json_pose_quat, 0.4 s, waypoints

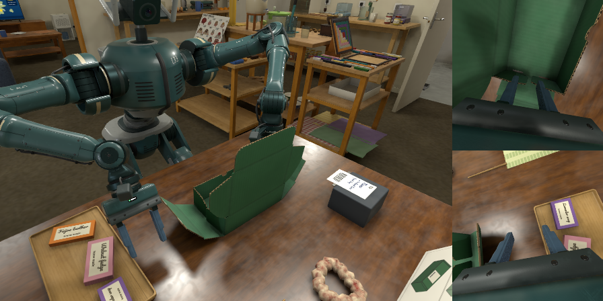R 520 -299 821, 56 -4 -83, -7 -100 0, 59. L 523 103 825, 11 -11 -99, -99 6 -12, 37. Base. Camera 910 -438 1314, -61 58 -54, 68 73 2
{"right": {"position": [0.520, -0.299, 0.821], "rotation": [0.010, 0.955, -0.036, 0.293], "gripper": 0.059}, "left": {"position": [0.523, 0.103, 0.825], "rotation": [0.005, -0.680, 0.729, -0.076], "gripper": 0.037}, "base": [0.000, 0.000, 0.000]}

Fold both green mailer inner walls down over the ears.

{"right": {"position": [0.522, -0.284, 0.821], "rotation": [0.012, 0.956, -0.037, 0.291]}, "left": {"position": [0.521, 0.103, 0.818], "rotation": [0.002, -0.680, 0.730, -0.072], "gripper": 0.038}}
